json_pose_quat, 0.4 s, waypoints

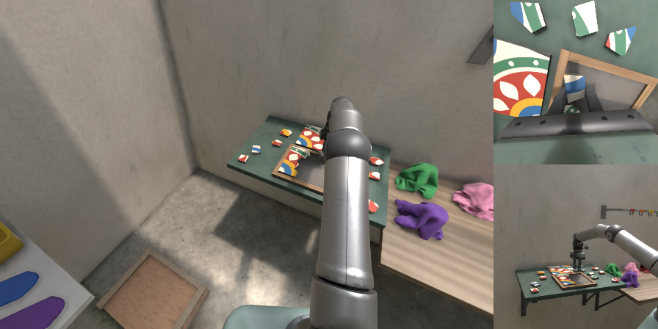R 721 -164 69, 0 0 -100, -100 7 0, 36. Camera 14 154 664, 72 4 -70, 5 -100 0
{"arm": {"position": [0.721, -0.164, 0.069], "rotation": [0.001, 0.681, -0.733, -0.001], "gripper": 0.036}}

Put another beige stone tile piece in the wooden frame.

{"arm": {"position": [0.747, -0.131, 0.066], "rotation": [-0.001, 0.533, -0.846, 0.002], "gripper": 0.030}}
